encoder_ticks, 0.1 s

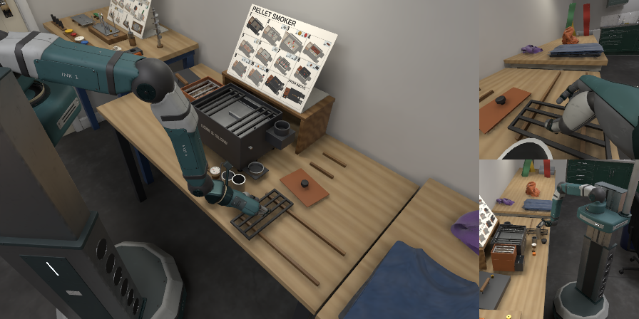R joints 91 91 82 -50 60, 90 -612 808, 52 -51 -69, -70 -71 0, 25, tips 16 19 124, 15 75 125, 6 43 74. Torso joints 849. Base. Camera -554 -568 1658, 71 4 -70, 6 -100 1
3079,3085,2979,1482,2733,25,16,19,124,15,75,125,6,43,74,849,0,0,2048

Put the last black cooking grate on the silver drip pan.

3078,3136,2917,1494,2738,25,15,19,124,15,74,125,6,43,74,849,0,0,2048
